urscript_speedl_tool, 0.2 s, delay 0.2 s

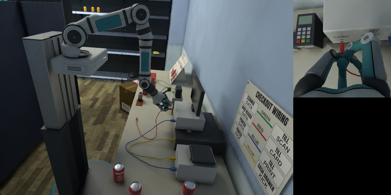R 184 634 1058, 68 73 -4, -66 59 -47, 16, tips 0 17 121, 19 -10 106, 6 7 134, 13 -17 88, -7 -3 133. Base. Camera 760, 2 46 89, 100 -5 0

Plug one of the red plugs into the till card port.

speedl(in_tool([0.006, -0.009, 0.010, 0.00, 0.00, 0.00]), a=5)
rq_move(234)
set_thumb([0.000, 0.000, 0.000])
set_index([0.000, 0.000, 0.000])
set_middle([0.000, 0.000, 0.000])
set_ring([0.000, 0.000, 0.000])
set_little([0.000, 0.000, 0.000])
set_base([0.000, 0.000, 0.00])
